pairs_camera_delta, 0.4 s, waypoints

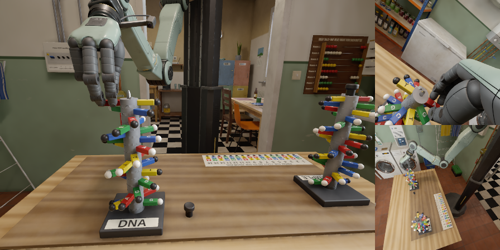R -158 -57 378, -1 98 21, 7 21 -97, 13, tips 19 40 148, 30 72 150, 8 73 149, -13 51 68. Base. Camera 342, 1 -96 -26

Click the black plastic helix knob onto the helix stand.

position x=+15 y=-27 z=-10 rotation rx=-0.1 ry=+0.2 rz=+0.1 grip=+25 thumb thumb_x=+0 thumb_y=-14 thumb_z=+0 index index_x=+0 index_y=+13 index_z=+0 middle middle_x=+0 middle_y=+13 middle_z=+0 ring ring_x=+0 ring_y=-1 ring_z=+7 | base forward=+0 left=+0 turn_left=+0.0
